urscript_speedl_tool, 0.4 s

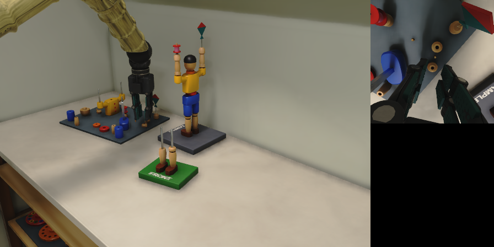R -169 535 1355, -1 100 -1, 96 0 -27, 27. Base. Camera 598, -1 39 92, 100 3 0

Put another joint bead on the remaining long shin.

speedl(in_tool([0.008, -0.006, 0.024, -0.01, 0.00, -0.03]), a=5)
rq_move(194)
set_base([0.000, 0.000, 0.000])
